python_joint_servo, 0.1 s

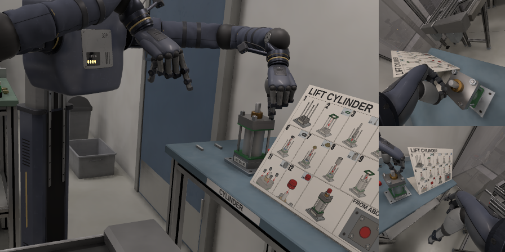R joints 91 48 -68 129 69 -89 86, 467 -109 253, 1 26 -97, 100 -5 0, 72, tips 15 -12 123, 15 106 124, 6 44 74, -10 40 66, -21 39 60. L joints 93 42 -89 81 103 -58 -22, 631 162 167, 2 2 -100, -55 84 0, 0, tips 14 -36 124, 16 -59 125, 7 -44 66, -10 -40 58, -21 -40 53. Torso joints 683. Base. Camera 1056 -956 427, -51 82 -26, 83 54 9
right.servo_j([1.585, 0.842, -1.194, 2.249, 1.203, -1.553, 1.497])
right.gripper.move(0.072)
right.move_thumb(0.015, -0.012, 0.123)
right.move_index(0.015, 0.106, 0.124)
right.move_middle(0.006, 0.044, 0.074)
right.move_ring(-0.010, 0.040, 0.066)
right.move_little(-0.021, 0.039, 0.060)
left.servo_j([1.616, 0.736, -1.551, 1.410, 1.789, -1.011, -0.377])
left.gripper.move(0.000)
left.move_thumb(0.014, -0.036, 0.124)
left.move_index(0.016, -0.059, 0.125)
left.move_middle(0.007, -0.044, 0.066)
left.move_ring(-0.010, -0.040, 0.058)
left.move_little(-0.021, -0.040, 0.053)
torso.move(0.683)
base.move(0.000, 0.000, 0.000)

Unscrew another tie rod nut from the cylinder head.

right.servo_j([1.589, 0.838, -1.193, 2.247, 1.206, -1.557, 1.498])
right.move_middle(0.006, 0.043, 0.075)
right.move_ring(-0.010, 0.041, 0.066)
right.move_little(-0.021, 0.039, 0.061)
left.servo_j([1.682, 0.771, -1.645, 1.539, 1.557, -0.933, 0.208])
left.move_thumb(0.017, -0.050, 0.119)
left.move_index(0.019, -0.043, 0.119)
left.move_middle(0.007, -0.045, 0.064)
left.move_ring(-0.010, -0.041, 0.057)
left.move_little(-0.021, -0.040, 0.052)
torso.move(0.682)
